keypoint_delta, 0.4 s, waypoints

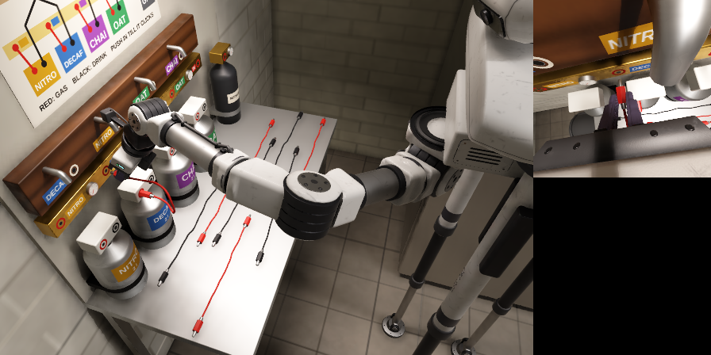R -361 661 652, -52 84 15, 30 2 95, 15. Base. Camera 987, -3 73 69, 100 4 0

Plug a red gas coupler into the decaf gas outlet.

R488496507510506507501506479
